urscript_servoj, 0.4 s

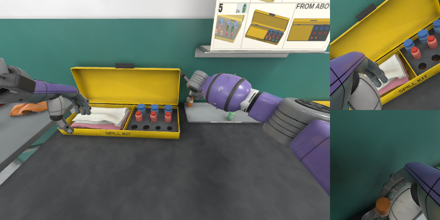R joints 113 25 -83 66 -142 72 -68, 754 -158 64, 37 26 -89, 58 -81 1, 39, tips 15 20 125, 24 74 125, 6 74 126, -10 40 66. L joints 129 79 -73 136 -103 85 -124, 434 253 193, 0 0 -100, -100 1 0, 60, tips 15 -9 124, 21 -84 125, 4 -84 125, -13 -85 121. Torso joints 339. Base. Head 0 38. Camera 197 0 412, 79 0 -62, 0 -100 0
servoj([1.9698, 0.4359, -1.4428, 1.1597, -2.4718, 1.2555, -1.1924]) # right
rq_move(150) # right
set_thumb([0.015, 0.020, 0.125]) # right
set_index([0.024, 0.074, 0.125]) # right
set_middle([0.006, 0.074, 0.126]) # right
set_ring([-0.010, 0.040, 0.066]) # right
servoj([2.2541, 1.3762, -1.2673, 2.3731, -1.7926, 1.4821, -2.1618]) # left
rq_move(96) # left
set_thumb([0.015, -0.009, 0.124]) # left
set_index([0.021, -0.084, 0.125]) # left
set_middle([0.004, -0.084, 0.125]) # left
set_ring([-0.013, -0.085, 0.121]) # left
set_torso([0.339])
set_base([0.000, 0.000, 0.0000])
set_head([-0.0015, 0.6626])

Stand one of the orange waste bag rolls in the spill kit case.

rq_move(197) # right
set_thumb([0.015, 0.029, 0.125]) # right
set_index([0.024, 0.065, 0.125]) # right
set_middle([0.006, 0.064, 0.126]) # right
set_middle([0.004, -0.085, 0.125]) # left
